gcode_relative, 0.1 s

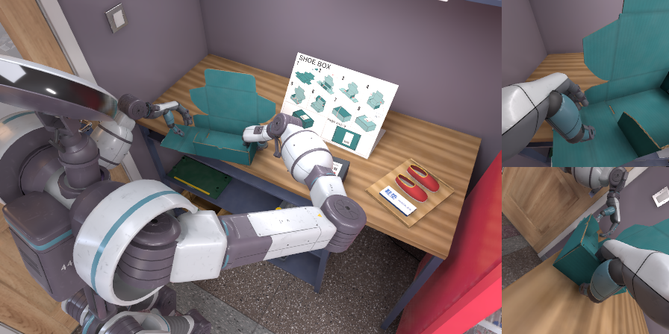R 691 43 883, 26 22 -94, -30 94 14, 5, tips 21 44 152, 29 69 153, 6 70 153. L 596 347 912, 16 -44 -88, -94 -33 0, 51, tips 21 -22 153, 30 -93 154, 6 -93 154. Base. Camera -82 -587 1953, 49 42 -77, 60 -80 -6

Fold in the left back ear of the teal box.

T1 G91 G1 X0.0 Y0.0 Z0.0 A0.0 B0.0 C0.0 S0.0
T2 G91 G1 X17.8 Y4.5 Z-0.8 A0.9 B-1.0 C-2.9 S50.6
